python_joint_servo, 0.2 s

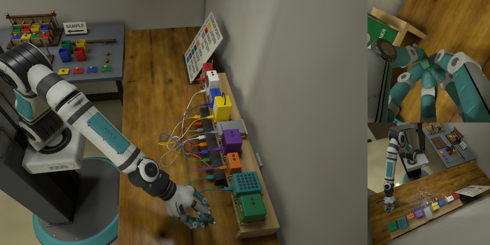R joints 38 19 110 -101 -7 -81, 611 -399 123, 66 -38 -64, -53 37 -76, 11, tips 0 -25 146, 12 -4 147, 6 6 146, -5 6 146, -11 -5 148. Torso joints 470. Base. Camera 509 -632 906, 9 62 -78, 99 -13 1
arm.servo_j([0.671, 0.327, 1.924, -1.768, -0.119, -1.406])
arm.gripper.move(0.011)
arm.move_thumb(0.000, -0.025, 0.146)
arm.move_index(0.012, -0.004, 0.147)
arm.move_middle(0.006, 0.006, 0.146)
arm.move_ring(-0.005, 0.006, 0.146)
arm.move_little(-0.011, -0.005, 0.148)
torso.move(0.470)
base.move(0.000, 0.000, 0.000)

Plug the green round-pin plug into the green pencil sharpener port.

arm.servo_j([0.723, 0.365, 1.855, -1.921, -0.310, -1.404])
arm.gripper.move(0.000)
arm.move_thumb(0.000, -0.017, 0.142)
arm.move_index(-0.004, 0.001, 0.138)
arm.move_middle(-0.003, -0.005, 0.138)
arm.move_ring(0.003, -0.005, 0.137)
arm.move_little(0.006, 0.002, 0.138)
